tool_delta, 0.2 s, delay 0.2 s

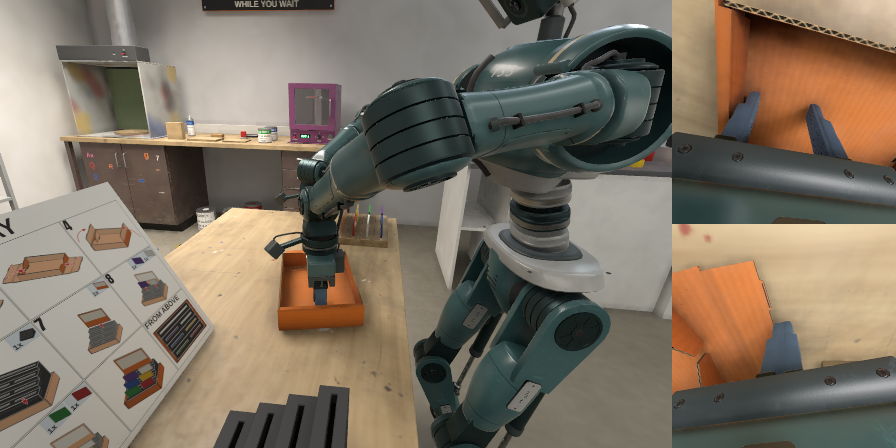R -56 387 843, 0 100 1, -11 -1 99, 0. L -24 384 561, 0 100 0, -12 0 99, 54. Base. Camera 399, 1 36 93, 100 -2 0

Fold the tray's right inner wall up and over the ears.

R501485477501500499501 L500500508500500500501 B500500500
